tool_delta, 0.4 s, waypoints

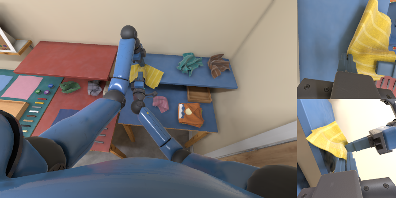R -48 573 519, 2 2 100, 0 -100 2, 6. L -39 564 596, 24 96 14, -15 18 -97, 2. Base. Camera 1754, 0 86 52, 100 0 0

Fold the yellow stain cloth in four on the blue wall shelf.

R490533515496503500498 L504483474509506496498 B500500500
